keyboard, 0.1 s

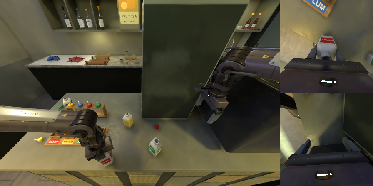R 339 385 322, 0 100 0, 3 0 100, 110. L -184 560 175, 0 100 0, 89 0 45, 54. Base. Camera 646, 0 63 78, 100 0 0

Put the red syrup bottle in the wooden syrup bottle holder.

R> d1 L> a14 r11 w6 e1 x6
